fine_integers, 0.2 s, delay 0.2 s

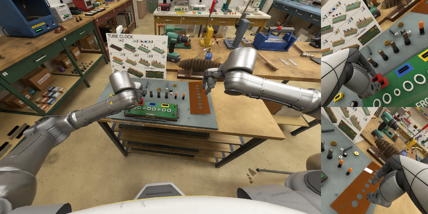R 566 -271 160, 0 1 -100, 100 -1 0, 13, tips 15 30 135, 16 71 135, 7 47 81, -11 43 72. L 598 81 76, 0 0 -100, -98 18 0, 4, tips 17 -38 133, 17 -67 135, 7 -49 68, -11 -47 60. Base. Head -4 50. Camera 132 -7 554, 64 -5 -77, -7 -100 0
56603,-27122,15970,-22270,-22061,-2,1287,1512,2988,13451,1630,7052,13536,673,4737,8054,-1079,4340,7165,59778,8146,7557,-20037,24144,-29,368,1659,-3804,13298,1699,-6703,13471,723,-4879,6784,-1072,-4660,6018,0,0,0,-708,8685

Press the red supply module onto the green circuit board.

56586,-27101,15986,-22273,-22065,5,1290,1535,2933,13421,1605,7116,13543,666,4725,8051,-1081,4385,7152,59473,8296,6558,-19838,23905,-285,0,2148,-7942,11019,2590,-2306,10875,719,-4829,6827,-1070,-4596,6031,0,-5,2,-699,8683
